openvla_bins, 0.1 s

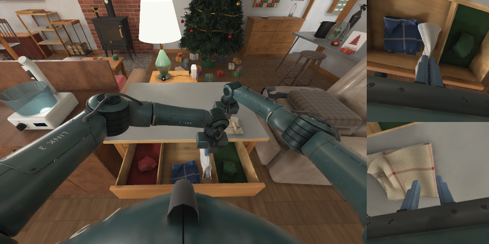R 205 -12 733, -1 60 80, -100 1 -2, 32. L 105 133 582, -1 67 74, 100 -1 2, 3. Base. Head 0 45. Camera 1320, 0 -71 -71

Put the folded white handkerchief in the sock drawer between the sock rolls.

128 128 128 128 128 128 75 130 134 133 128 128 128 1 128 128 128 128 128
